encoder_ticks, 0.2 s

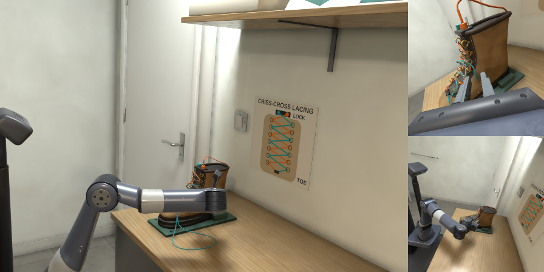R joints 33 31 55 72 100 -88, 564 -77 127, 38 87 -32, 91 -41 -2, 24. Torso joints 172. Base. Camera -205 -1167 642, 56 80 -21, 83 -56 6
2422,2399,2677,2866,3185,1049,24,172,0,0,2048

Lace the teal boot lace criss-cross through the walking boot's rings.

2414,2429,2656,2883,3220,1042,14,172,0,0,2048
